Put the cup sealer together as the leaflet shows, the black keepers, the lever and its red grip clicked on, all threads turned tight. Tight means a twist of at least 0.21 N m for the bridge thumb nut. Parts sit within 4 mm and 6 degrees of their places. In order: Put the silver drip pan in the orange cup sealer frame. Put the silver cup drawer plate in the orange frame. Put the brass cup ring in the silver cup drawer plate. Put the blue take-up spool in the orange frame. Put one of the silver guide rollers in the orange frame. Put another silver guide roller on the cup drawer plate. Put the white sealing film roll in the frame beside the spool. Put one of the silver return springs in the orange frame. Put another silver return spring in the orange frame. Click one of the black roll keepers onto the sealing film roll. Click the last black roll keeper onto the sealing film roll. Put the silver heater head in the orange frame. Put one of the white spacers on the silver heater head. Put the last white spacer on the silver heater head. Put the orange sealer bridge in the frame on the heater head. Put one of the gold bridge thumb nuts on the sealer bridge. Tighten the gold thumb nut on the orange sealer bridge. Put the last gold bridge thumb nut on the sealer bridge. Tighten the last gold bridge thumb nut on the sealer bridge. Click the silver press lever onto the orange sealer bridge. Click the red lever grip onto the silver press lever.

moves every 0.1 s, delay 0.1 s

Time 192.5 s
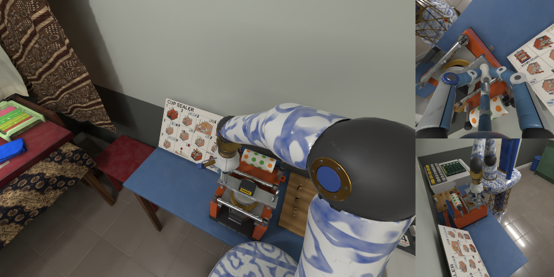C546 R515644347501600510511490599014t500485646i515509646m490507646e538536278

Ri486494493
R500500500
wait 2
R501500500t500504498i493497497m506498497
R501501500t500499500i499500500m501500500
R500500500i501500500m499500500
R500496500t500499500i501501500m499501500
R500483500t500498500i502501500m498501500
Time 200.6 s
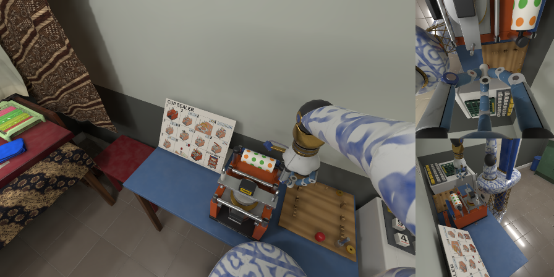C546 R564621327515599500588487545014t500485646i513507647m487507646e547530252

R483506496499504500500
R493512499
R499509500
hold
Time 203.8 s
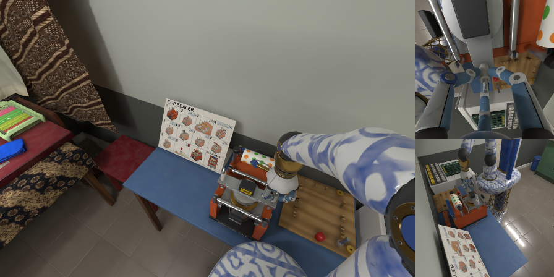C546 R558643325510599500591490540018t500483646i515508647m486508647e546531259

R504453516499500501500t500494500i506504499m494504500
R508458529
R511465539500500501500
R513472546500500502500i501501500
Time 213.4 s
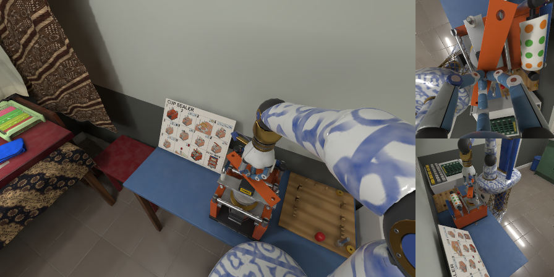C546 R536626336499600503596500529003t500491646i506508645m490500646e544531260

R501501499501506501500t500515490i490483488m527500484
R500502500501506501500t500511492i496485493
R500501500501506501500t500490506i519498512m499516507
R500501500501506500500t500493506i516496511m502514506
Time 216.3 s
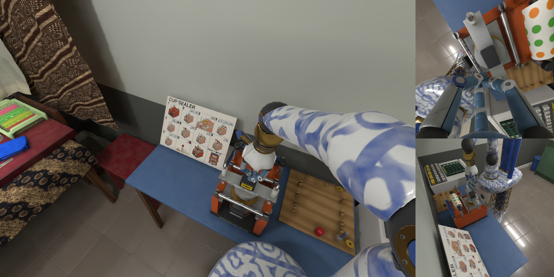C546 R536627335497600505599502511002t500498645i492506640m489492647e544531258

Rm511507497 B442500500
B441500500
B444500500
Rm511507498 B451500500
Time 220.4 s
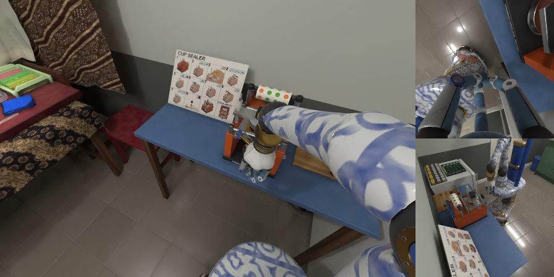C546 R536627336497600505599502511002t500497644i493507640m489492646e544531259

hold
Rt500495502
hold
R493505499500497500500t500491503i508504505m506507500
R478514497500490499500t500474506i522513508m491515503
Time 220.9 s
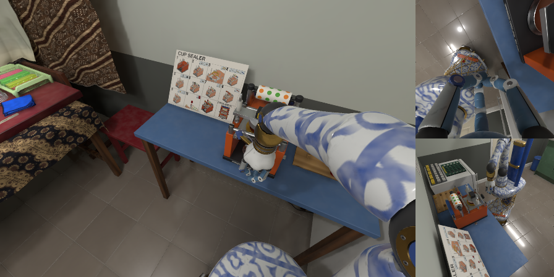C546 R536627336497600505599502512002t500497644i494507640m489492646e544531259

R464522495499485499500t500454505i539523507m472526503
R457526494499482499500t500458502i541519502m468527501
R455528493499481499500t500472498i531512499m473521499
R455529492499480499500t500488498i517504498m486512498
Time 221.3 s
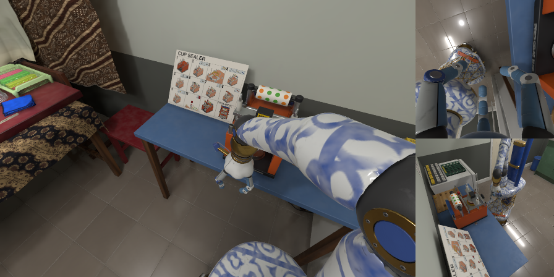C546 R522636334498600503595501531062t500456649i528526649m468514649e541532264

R456531492500480499500t500497498i507500498m495505498
R458534491500480499500t500501499i502498499
R461536488499480499500t500502500
R464538487499479499500t500502500
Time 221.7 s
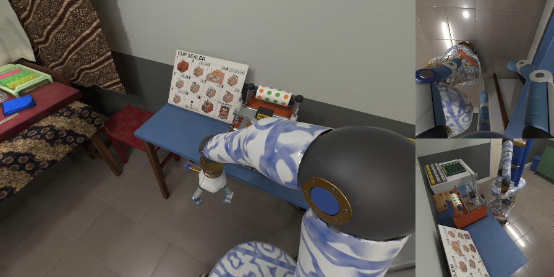C546 R501652329501600502579498561090t500445647i544528646m455525647e534535275

R467540486499479499500i500499500m501500500
R470542484498480499500
R473544483498481499500t500501500i500499500
R477546482499481499500t500501500i500499500
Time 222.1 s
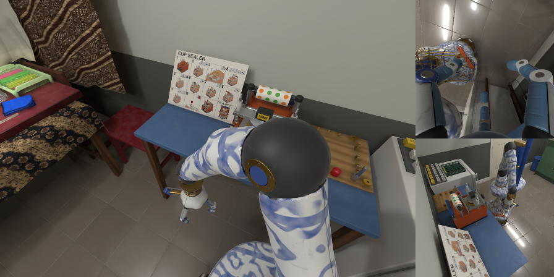C546 R488668323503600500560498580089t500447647i544528646m455525647e523542286

R481547480499482499500i500499500
R485547479498482499500t500501500
R487548479498482499500t500501500i500499501
R489548479498483499500t500501500
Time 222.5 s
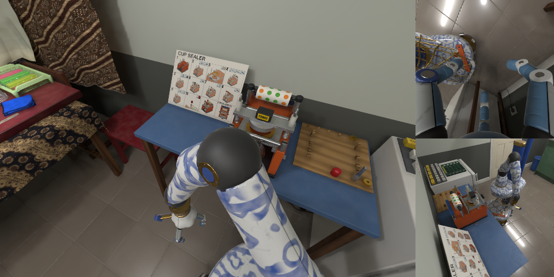C546 R479691314507600498532500595088t500448647i545527646m455525647e508554295

R490548479498483499500i499499500
R490548479498483499500
R493549478498484499500
R497548477498485499500
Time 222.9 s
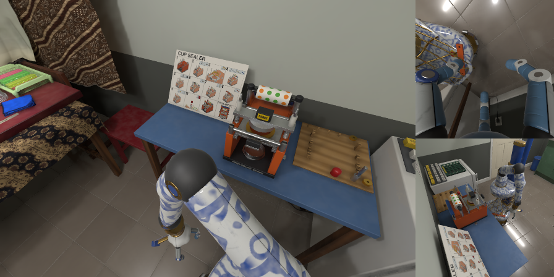C546 R474713304510599496507503600086t500449647i544526647m455525647e493570298

R500547477498486500500
R505545477499488500500
R510543478499489500500
R514540478499491501500
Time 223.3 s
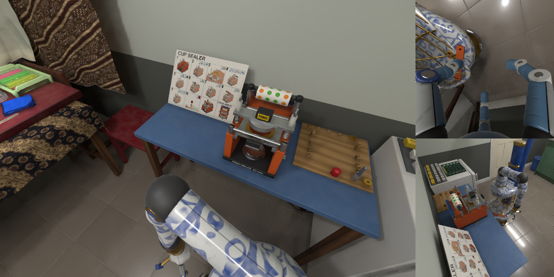C546 R476734294513599495487506599086t500449647i544525647m455525647e480589296

R518538479499492501500
R522536479500493501500
R523535479500494501500
R524535478500495501500e484540473
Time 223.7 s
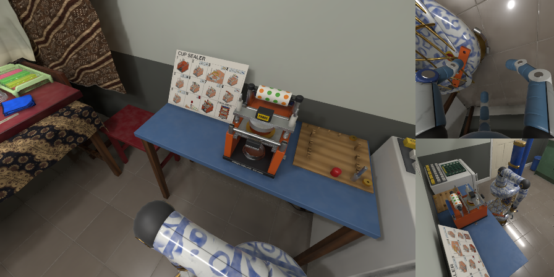C546 R483749286513599495476508597086t500449647i544525647m455525647e471605289

R524535480500495501500e487540471
R524533482500495501500e492542473
R521530485500496501500e496536478
R516525490e500530486
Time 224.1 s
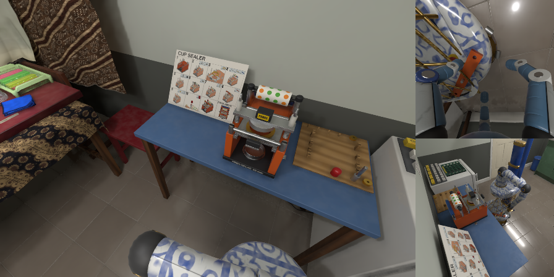C546 R494766276512599496468508594086t500449647i544525647m455525647e466623278

R510517494e501521491
R505508498e500509495
Re500502498
hold
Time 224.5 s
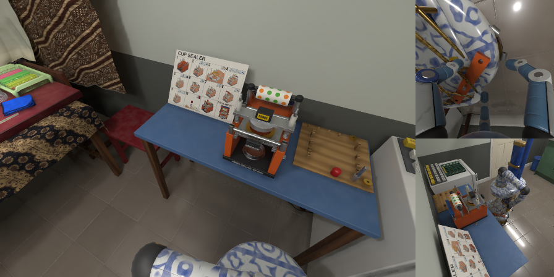C546 R498772274511599496467508594086t500449647i544525647m455525647e466633274

hold
hold
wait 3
Re501500500
R500501500e502500501
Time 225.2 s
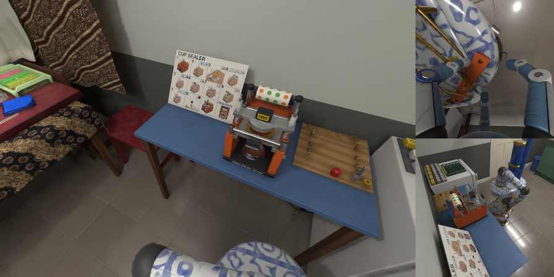C546 R498773274511599496467508594086t500449647i544525647m455525647e466633273

Re503500501
Re504499500
Re505499500
Re506499501
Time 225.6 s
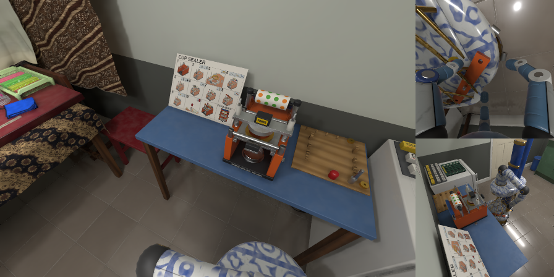C546 R498779274512599496467508594086t500449647i544525647m455525647e467639274

Re506498501
R500499499e506498500
Re505498500
R500499500e504498500
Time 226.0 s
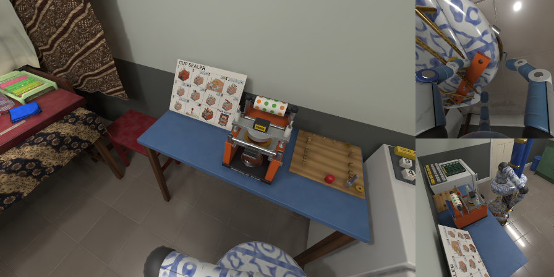C546 R498786274512599496467508594086t500449647i544525647m455525647e470646274

Re502499500
hold
hold
hold
Rt500499500i499499500m501500500
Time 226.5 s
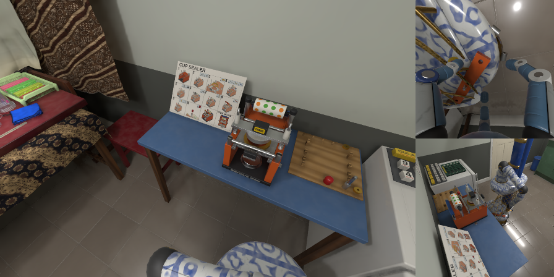C546 R498788274511599496467508594086t500449647i544525647m455525647e471647274

Ri489493501m513493500
hold
Ri489494500m512494500
Ri489494500m511494500
Ri490494499m510494499
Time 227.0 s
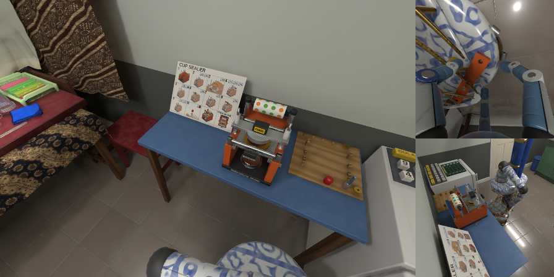C546 R498788274511599496467508594070t500448647i533519647m467519647e471647274

hold
hold
Ri498499500
hold
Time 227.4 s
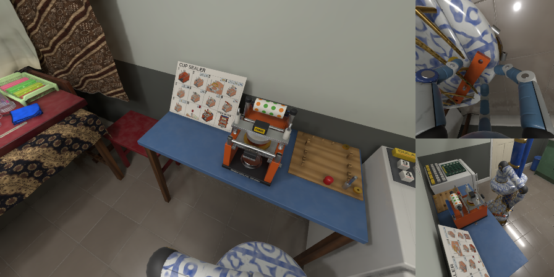C546 R498788274511599496467508594055t500448647i524513647m477513646e471647274

hold
R502506501501500504500
R503512501502500507500
R504515501503499508500e505520481
R503516501503499507500e506521481
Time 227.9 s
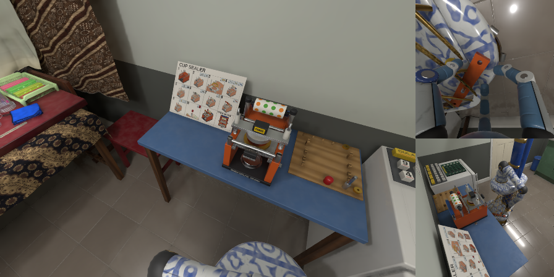C546 R498791274506600497467505594054t500448647i523513647m477513646e472650272

R502516500e507518489
R501514500501500502500
R500508500
hold
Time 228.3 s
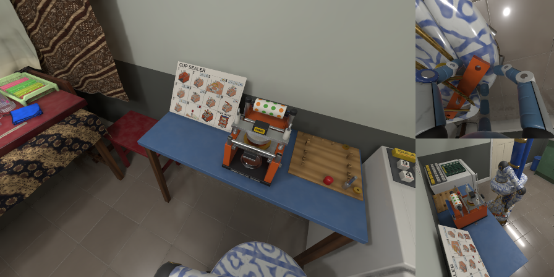C546 R499798274500600500466500594054t500448647i523513647m477513646e475658267

hold
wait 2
Rt500511500i496498501m504498501
Rt500504503i492495497m508496497
Rt500510501i492495497m508496497
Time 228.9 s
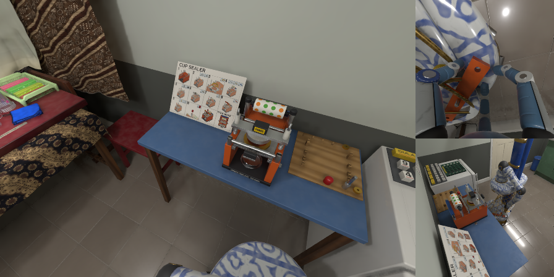C546 R499799274500600500466500594048t500453647i521512647m479512647e475659267

Rt500513498i492495496m508495496
Rt500516497i492496496m508495496
Rt500515496i492496496m507496496
Rt500515496i494494496m507495496
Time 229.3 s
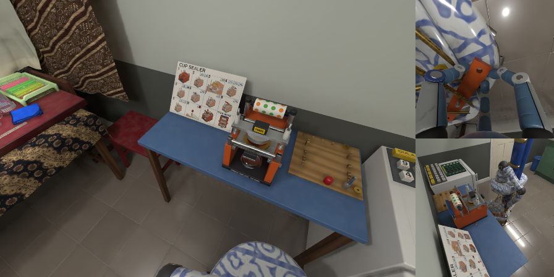C546 R499799274500600500466500594031t500461647i513509644m487508643e475659267

R500500501t500515496m506493496
Ri499495498m504493496
Ri499495499m503493497
Ri500495499
Rm502493497
R499500500
R494500498
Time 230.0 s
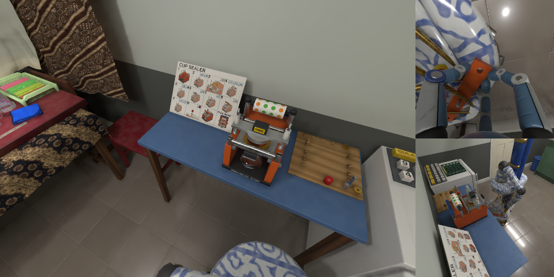C546 R499799274500600500466500594027t500462647i510509642m490509641e475659267

R488500496
R485500495
R484500495
R484500495
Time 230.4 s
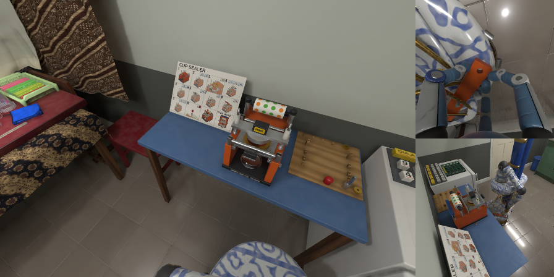C546 R495799273500600500466500594027t500463647i509510642m490509641e474658266

R485500495
R485500495
R485500495
R485500494
